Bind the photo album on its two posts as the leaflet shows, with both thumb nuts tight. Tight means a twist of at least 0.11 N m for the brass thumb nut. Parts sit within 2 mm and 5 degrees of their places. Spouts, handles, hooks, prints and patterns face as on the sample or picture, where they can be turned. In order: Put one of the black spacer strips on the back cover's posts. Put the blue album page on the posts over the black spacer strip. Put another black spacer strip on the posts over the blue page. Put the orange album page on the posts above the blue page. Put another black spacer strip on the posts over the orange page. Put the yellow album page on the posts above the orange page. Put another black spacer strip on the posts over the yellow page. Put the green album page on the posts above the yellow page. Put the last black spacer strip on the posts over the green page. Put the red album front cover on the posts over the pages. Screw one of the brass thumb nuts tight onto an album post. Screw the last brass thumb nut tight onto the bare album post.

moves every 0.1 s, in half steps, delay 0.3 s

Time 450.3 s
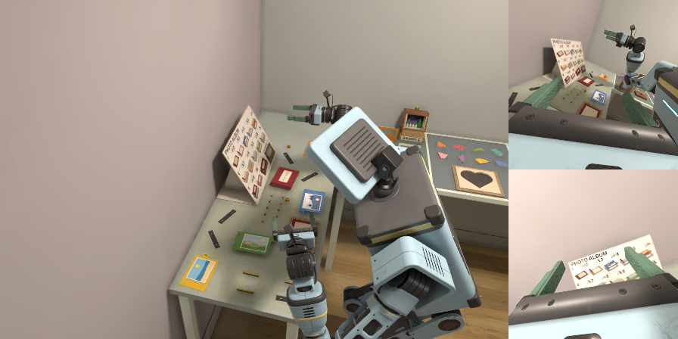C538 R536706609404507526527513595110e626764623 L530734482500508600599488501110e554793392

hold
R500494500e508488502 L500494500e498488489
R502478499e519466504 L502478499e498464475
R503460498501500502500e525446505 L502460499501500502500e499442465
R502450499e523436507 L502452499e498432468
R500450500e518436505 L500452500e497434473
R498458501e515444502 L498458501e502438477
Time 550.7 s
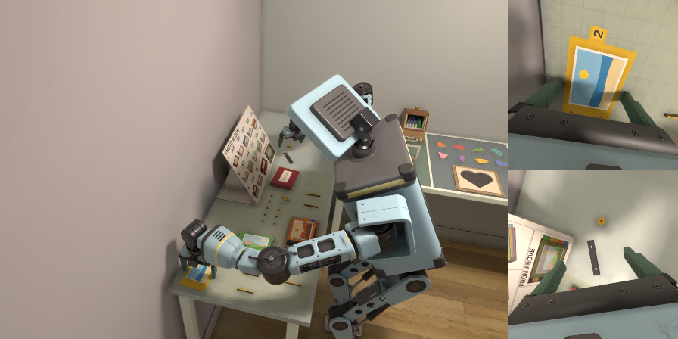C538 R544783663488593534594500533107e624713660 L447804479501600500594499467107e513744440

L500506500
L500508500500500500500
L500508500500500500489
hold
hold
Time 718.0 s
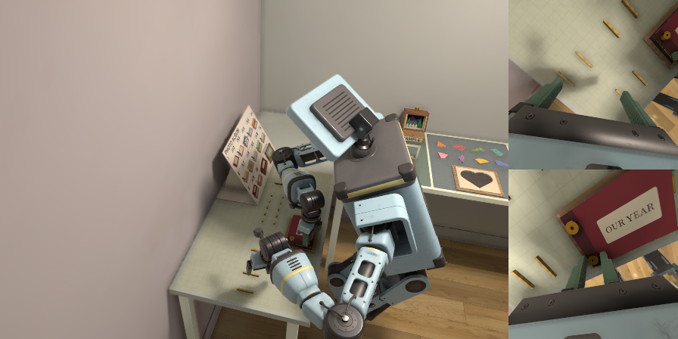C538 R551796510500600500535500594026e531750584 L507779464491594533597500525106e553730380

R500498500500392500500
R500498500500392500500
R500500500498392501500
R500500500498392501500
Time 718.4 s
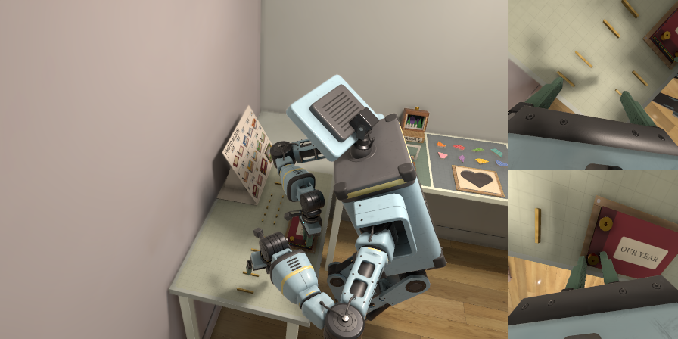C538 R551796510500600499455501590026e528742584 L507779464491594533597500525106e553730380

R500500500501394502500
R500500500501394502500e494468494
R499500498500392500500
R499498498500400500500
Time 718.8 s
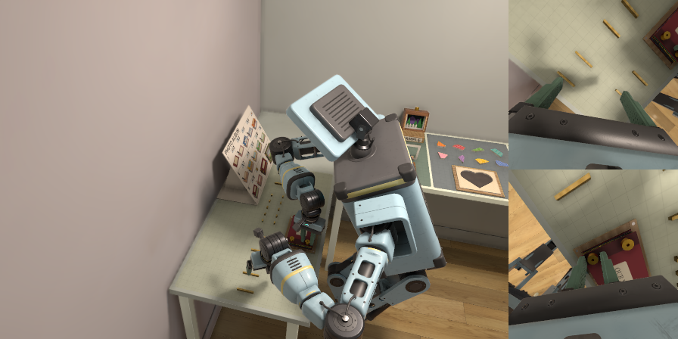C538 R551796510500600499405500530026e527737584 L507779464491594533597500525106e553730380

R500500500500436500500
hold
hold
hold
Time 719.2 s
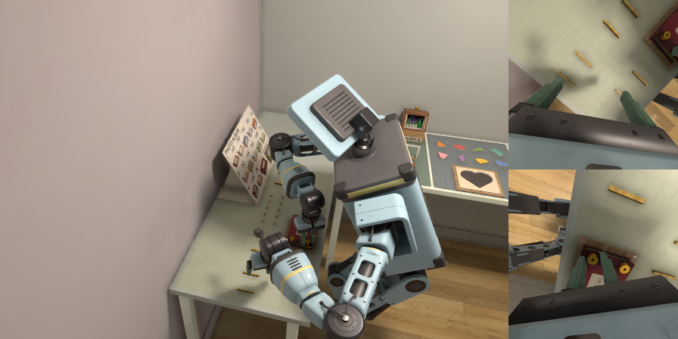C538 R551796510500600499406500466026e526733583 L507779464491594533597500525106e553730380

R500502500500516500486
R500502500500536500500
R500502500500566500500
R500502500500590500500
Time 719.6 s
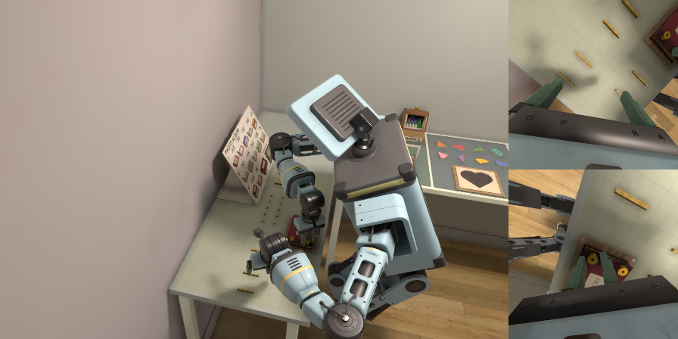C538 R551796510500600499406500467020e526732583 L507779464491594533597500525106e553730380

R500500500500474500500
hold
hold
hold
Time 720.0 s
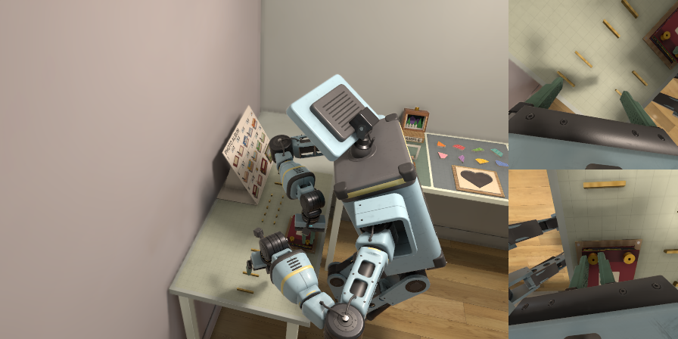C538 R551796510500600499400500495018e527735584 L507779464491594533597500525106e553730380

hold
R500500500500536500500
R500500500500566500500
R500500500500552500500
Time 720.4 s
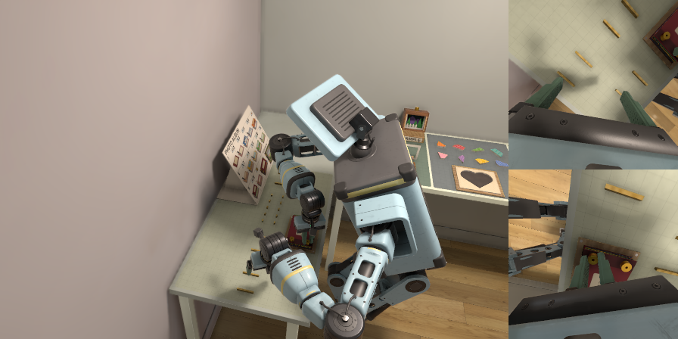C538 R551796510500600499403500477018e526734583 L507779464491594533597500525106e553730380

hold
hold
hold
R500500500500522500492
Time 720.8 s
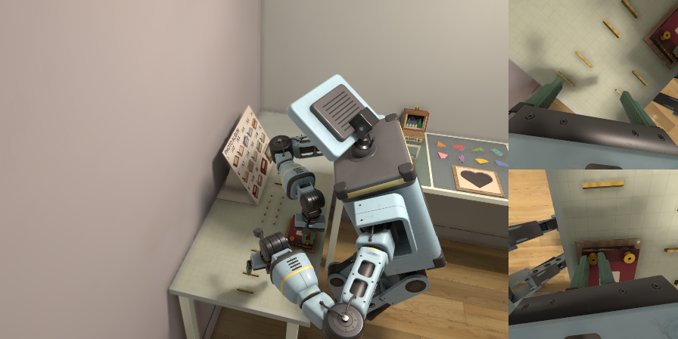C538 R551796510500600499400500510018e527736584 L507779464491594533597500525106e553730380

R500500500500542500500
R500500500500532500500
hold
hold
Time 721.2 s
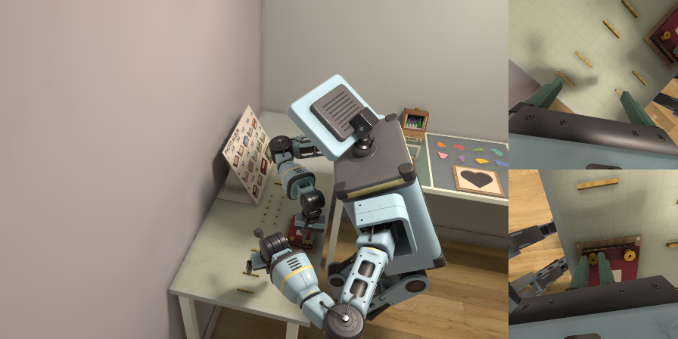C538 R551796510500600499403500524018e527737584 L507779464491594533597500525106e553730380

hold
hold
R500500500500502500514
hold
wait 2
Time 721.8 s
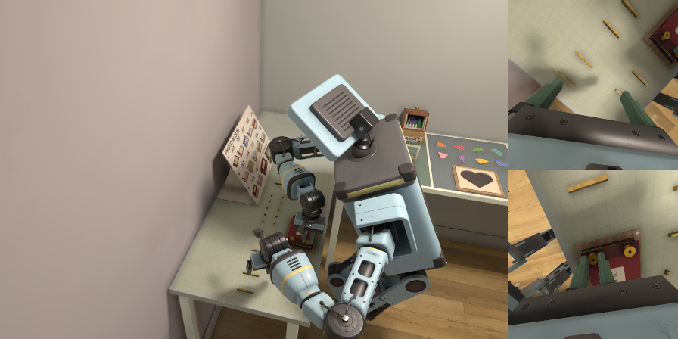C538 R551796510500600499404500529018e527737584 L507779464491594533597500525106e553730380

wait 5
R500492500
R498484501
R496468500500498500500
R489456502500494500500
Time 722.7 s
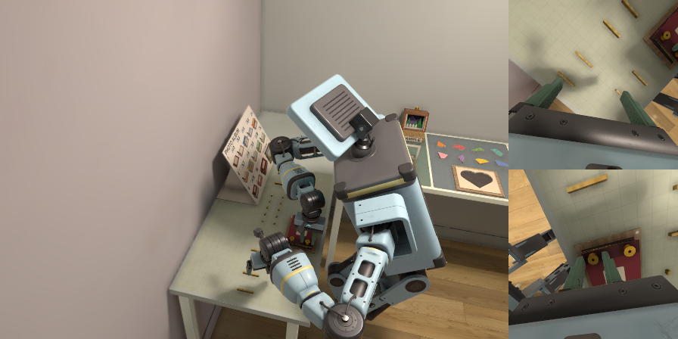C538 R551796510500600499404500530032e527737584 L507779464491594533597500525106e553730380

R468446509500488500500
R446444516500484500500
R424450522500482500500
R413456527500480500500
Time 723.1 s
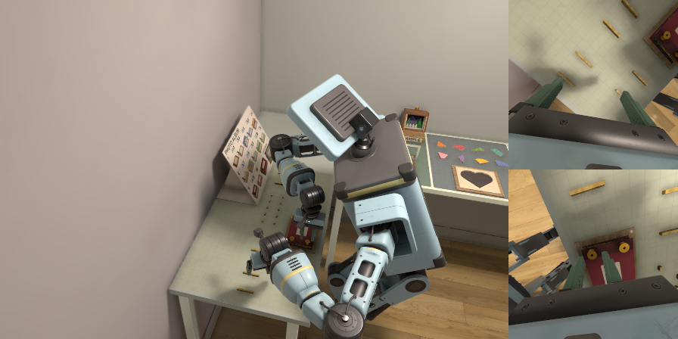C538 R549788510500600499404500526032e526732586 L507779464491594533597500525106e553730380

R411462528500482500500
R416468525500482500500
R428474520500484500500
R444478517500488500500e502478511
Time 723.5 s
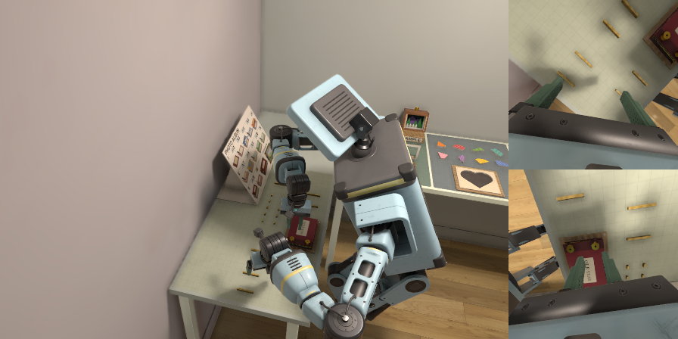C538 R535778514500600499401500515032e527726592 L507779464491594533597500525106e553730380

R461484513500492500500
R477492508
R488496503501498502500
R493498500501498502500
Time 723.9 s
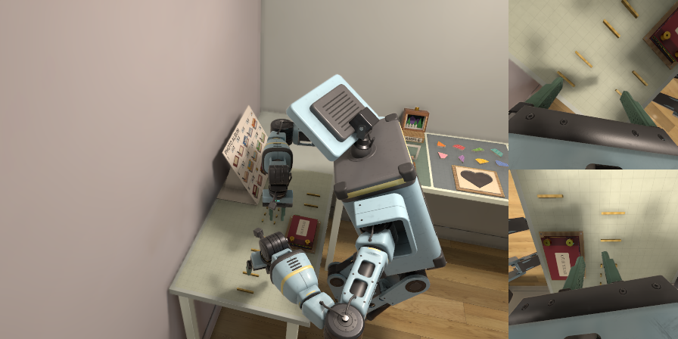C538 R518772519500600499400501502032e527721597 L507779464491594533597500525106e553730380

R497498499
hold
hold
hold
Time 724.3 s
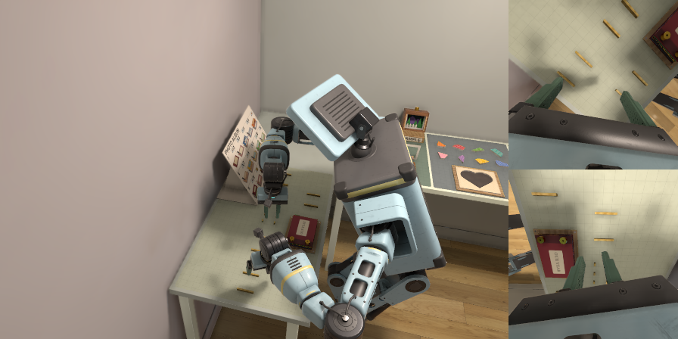C538 R515771520500600499400500501032e527721597 L507779464491594533597500525106e553730380

hold
hold
hold
hold
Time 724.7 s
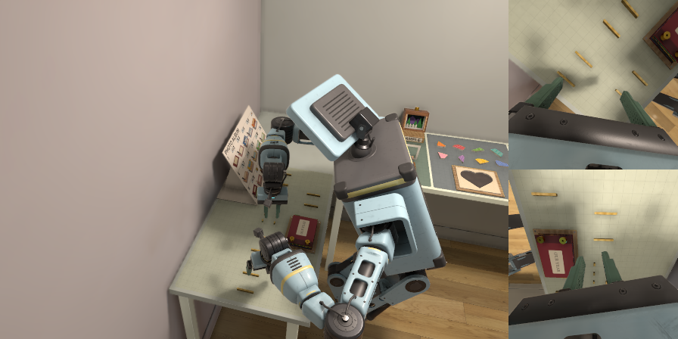C538 R515771520500600500400500501032e527721597 L507779464491594533597500525106e553730380

hold
hold
hold
hold
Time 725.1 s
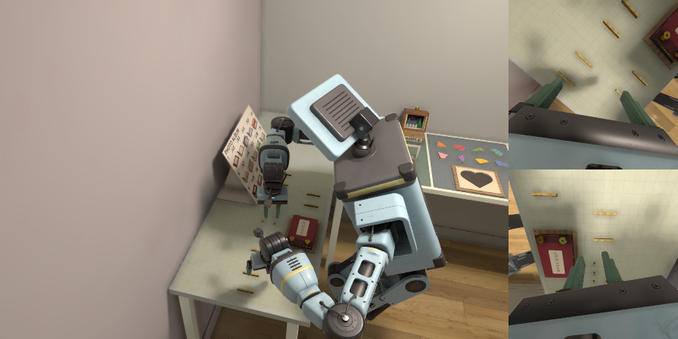C538 R515771520500600500400500501032e527721597 L507779464491594533597500525106e553730380

done
